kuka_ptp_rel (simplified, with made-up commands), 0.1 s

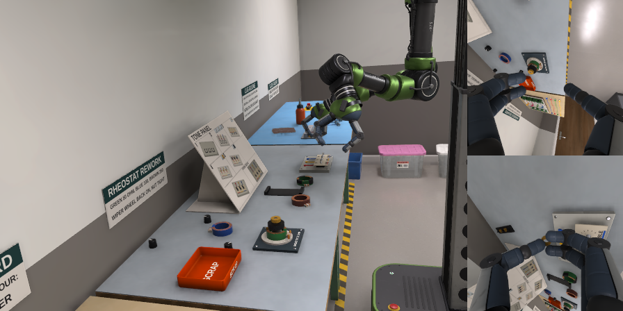R joints -27 -13 95 -53 -26 -109, 500 -56 105, 45 17 -88, -89 8 -44, 0, tips 0 -9 129, 12 9 131, -12 7 130. L joints 42 -3 115 -37 -106 -56, 344 557 230, 31 39 -87, -94 24 -23, 56, tips 0 37 134, 12 -36 136, -12 -36 136. Torso joints 836. Base. Camera 227 1777 572, 32 -91 -28, -95 -30 -9

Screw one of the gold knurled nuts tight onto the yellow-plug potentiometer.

R: PTP_REL {A1 -1.94, A2 0.90, A3 -0.79, A4 6.53, A5 -0.49, A6 -8.88}
L: GRIP(55.1)
